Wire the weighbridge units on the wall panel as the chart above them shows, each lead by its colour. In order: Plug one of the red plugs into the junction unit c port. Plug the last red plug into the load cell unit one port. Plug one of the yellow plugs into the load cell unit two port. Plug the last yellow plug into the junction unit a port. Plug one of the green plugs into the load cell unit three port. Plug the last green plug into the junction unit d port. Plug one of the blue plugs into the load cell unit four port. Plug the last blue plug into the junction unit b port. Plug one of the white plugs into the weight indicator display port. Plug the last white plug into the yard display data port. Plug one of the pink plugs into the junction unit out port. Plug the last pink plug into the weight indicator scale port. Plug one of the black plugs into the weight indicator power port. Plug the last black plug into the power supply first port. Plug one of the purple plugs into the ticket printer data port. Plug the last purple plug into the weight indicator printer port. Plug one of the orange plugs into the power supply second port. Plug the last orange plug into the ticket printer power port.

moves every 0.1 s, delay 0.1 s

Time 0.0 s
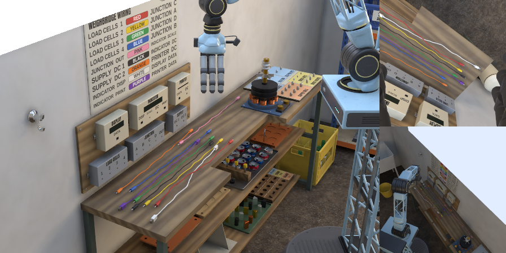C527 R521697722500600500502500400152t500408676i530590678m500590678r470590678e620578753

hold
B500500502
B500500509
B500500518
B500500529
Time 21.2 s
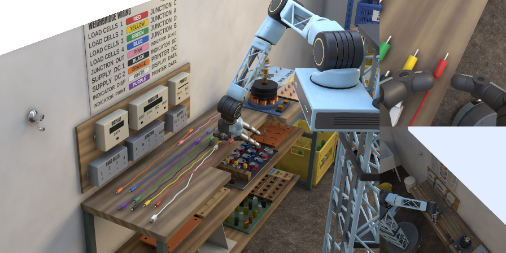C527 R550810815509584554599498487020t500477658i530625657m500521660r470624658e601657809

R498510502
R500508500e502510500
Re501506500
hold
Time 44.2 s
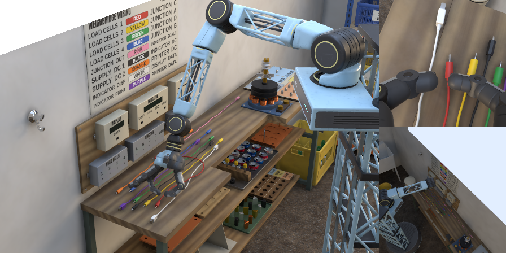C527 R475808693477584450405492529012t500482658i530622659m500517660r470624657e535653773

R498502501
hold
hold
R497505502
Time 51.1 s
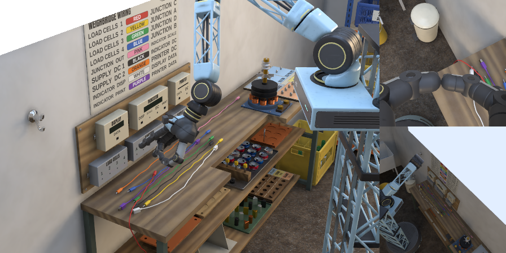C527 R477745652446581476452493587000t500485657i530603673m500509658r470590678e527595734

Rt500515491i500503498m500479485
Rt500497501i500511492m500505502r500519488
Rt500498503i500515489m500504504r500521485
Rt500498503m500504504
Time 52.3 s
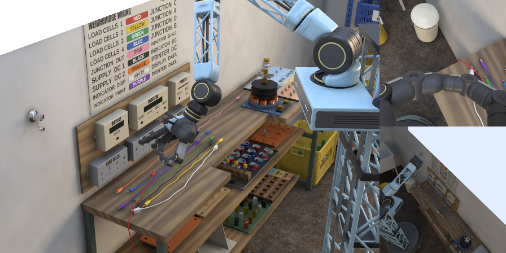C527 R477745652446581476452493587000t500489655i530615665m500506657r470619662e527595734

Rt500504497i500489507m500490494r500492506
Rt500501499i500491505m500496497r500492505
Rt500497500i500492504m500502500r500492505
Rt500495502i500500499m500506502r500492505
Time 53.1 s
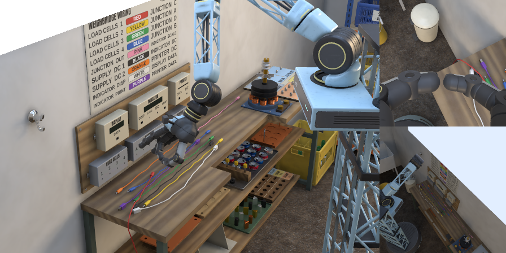C527 R477745652446581476452493587003t500484656i530603673m500510658r470602673e527595734

Rt500519488i500497501m500473480r500498501
Rt500514492i500491504m500480486r500491504
Rt500509495m500485491
Rt500505497i500491504m500490494r500491504
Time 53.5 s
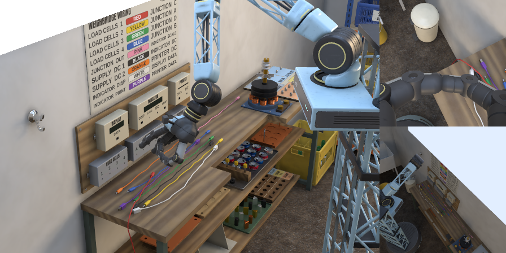C527 R477745652446581476452493587000t500489654i530599674m500506655r470599674e527595734

Rt500501498i500491504m500495497r500491504
Rt500498500i500491504m500501500r500491504
Rt500494502i500491503m500507503r500491503
Ri500502499m500507503r500502499
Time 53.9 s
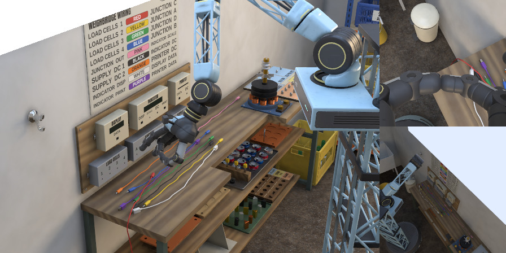C527 R477745652446581476452493587000t500486655i530589678m500507656r470589679e527595734

Ri500512495r500512495
Rt500507497i500519492m500490495r500519492
Rt500516491i500514494m500477484r500514493
Rt500521487i500504498m500471478r500504498
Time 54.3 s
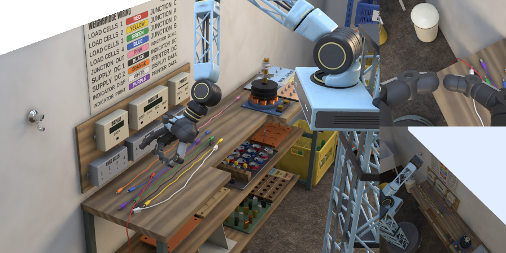C527 R477745652446581476452493587000t500485655i530601673m500507656r470601674e527595734

Rt500515491i500493503m500480485r500494503
Rt500510494i500491504m500484489r500491504
Rt500505496i500491504m500489493r500491504
Rt500502499i500491504m500494497r500491504
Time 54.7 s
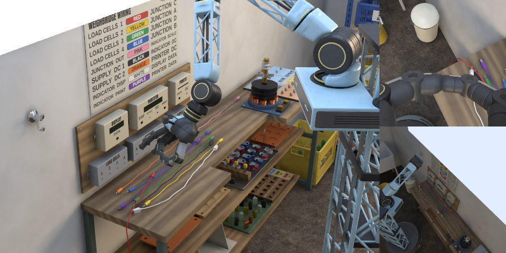C527 R477745652446581476452493587000t500489654i530597675m500506655r470597675e527595734

Rt500498500i500491504m500501500r500491504
Rt500495502i500491503m500506503r500491503
Rt500494502i500499500m500508504r500499500
Rt500497501i500511495m500503502r500511495
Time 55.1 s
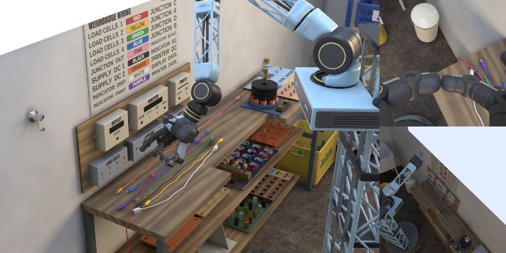C527 R477745652446581476452493587000t500485655i530586679m500509656r470587679e527595734

Rt500508495i500518493m500488492r500517493
Rt500518489i500513494m500474481r500513494
Rt500520489i500503499m500473480r500503498
Rt500513493i500493503m500481488r500492504
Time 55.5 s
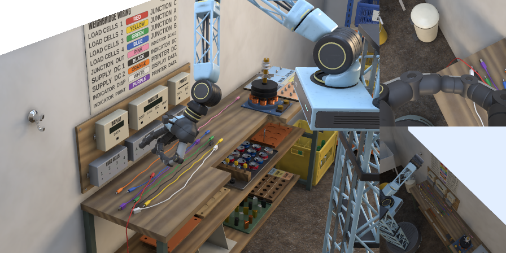C527 R477745652446581476452493587000t500488653i530602673m500505654r470602673e527595734

Rt500508495i500491504m500486491
Rt500504497i500491504m500490494r500491504
Rt500501499i500491504m500496498r500491504
Rt500497501i500491503m500502501r500491503
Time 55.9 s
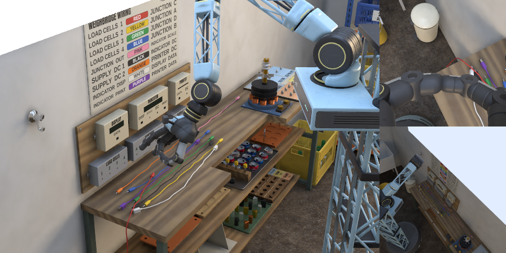C527 R477745652446581476452493587000t500488654i530593677m500505655r470592677e527595734

Rt500494503i500491503m500508504r500491503
Ri500503499r500504498
Rt500499501i500515494m500502501r500515494
Rt500510495i500519492m500486491r500520491
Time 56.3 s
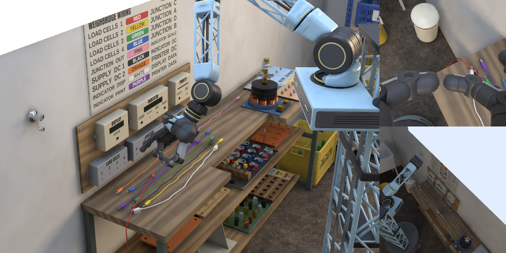C527 R477745652446581476452493587004t500483656i530585680m500511658r470585680e527595734

Rt500518489i500513494m500473481r500513494
Rt500519488i500502499m500473480r500502499
Rt500514492i500493503m500480487r500491504
R500501502500501500500t500509495i500491504m500485491r500491504
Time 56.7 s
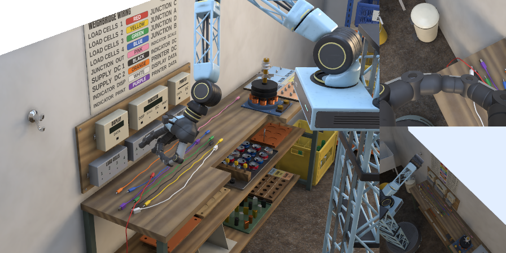C527 R477745652446581476452493587000t500488653i530602673m500505654r470602673e527595734

R500504506500505500500t500505497i500491504m500490494r500491504
R499508511500510500500t500493504i500528481m500509506r500529481
R499511516500514499500t500495503m500507505
R498514520500517499500t500496503m500507505
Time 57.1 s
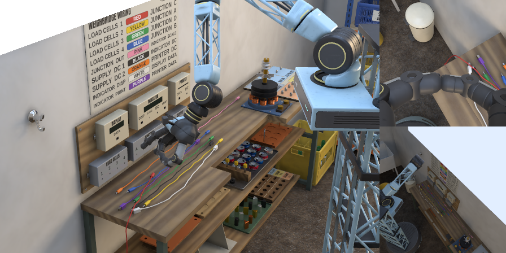C527 R477747655444581481460494591000t500486656i530607670m500508657r470607670e526597734

R498515523500520500500t500499502i500510492m500502502
R498516523500520500500t500501501m500500501
R498516523501520500500t500502500m500498500
R498516523501520499500t500498500m500497500
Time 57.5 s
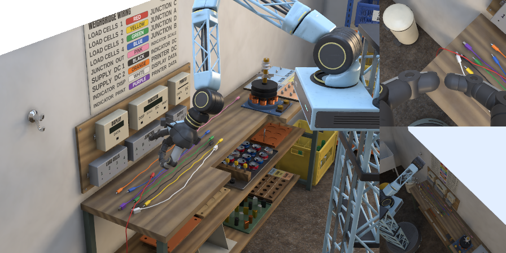C527 R476753665442581496485495599005t500484658i530625657m500512661r470624657e523604735

R498516522501520499500t500502498i500499502m500496497r500499501
R498516523500520499500t500504497i500498503m500494495r500498502e492520502
R498516523500520500500t500503498i500498502m500497497e492521503
R497515523500520500500t500500501i500499500m500503501r500501500e493520502
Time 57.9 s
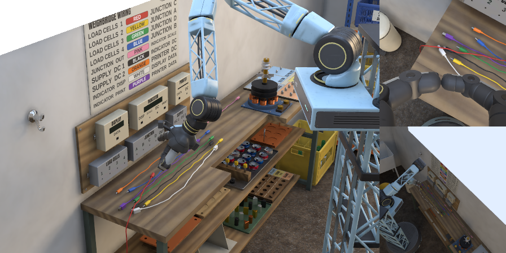C527 R475760674444582512513495599000t500486656i530624657m500507657r470623658e520611735

R497515522501520499500t500498502i500502498m500506503e493518500
R497516522501520499500m500506503
R498516523501520499500t500498501i500505496
R497516523500520500500t500499501i500504496
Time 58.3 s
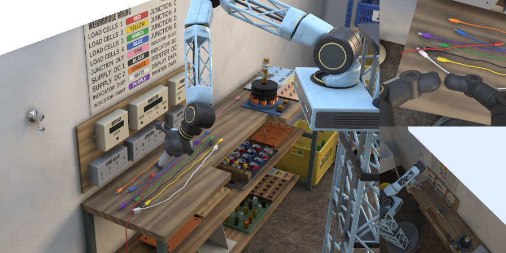C527 R474767684450582527540494591004t500485657i530622660m500513660r470624657e517619737

R497515523500520500500
R497516523500520499500i500501499
R497515523500520499500
R497516523501520499500
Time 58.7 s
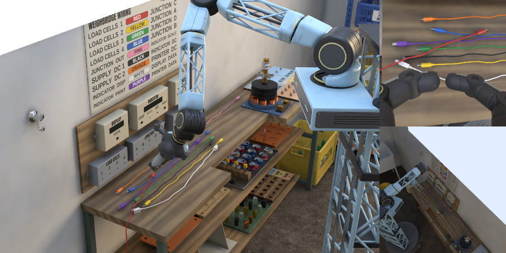C527 R473773694460583539564494577006t500484658i530625657m500514660r470624657e515626738

R497515523501520499500
R497516523500520499500t500499500m500501500e499521508
R496515524500520500500
R497516524500520500500
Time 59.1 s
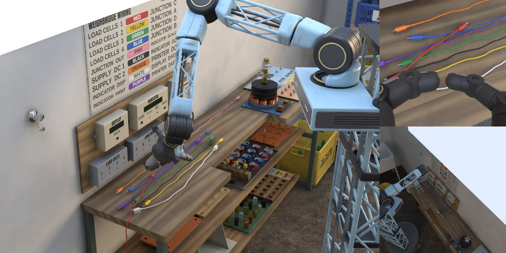C527 R472779703474583549583494556007t500484658i530625657m500514660r470624657e514633740

R496516524500519499500
R497516523500519499500
R496515524500519499500
R497516524500520500500t500499500m500501500
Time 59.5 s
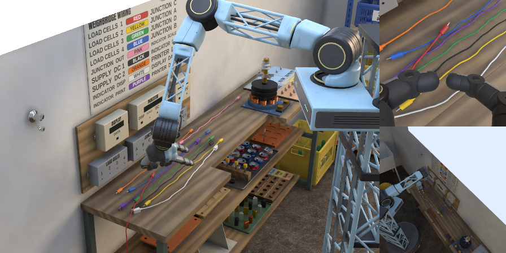C527 R471786713489584554595493531008t500483658i530625657m500514660r470624657e514641743

R496516524500520500500e503522510
R497516524500520499500m500502500e504524511
R496515524500520499500t500499500
R496516525500519499500
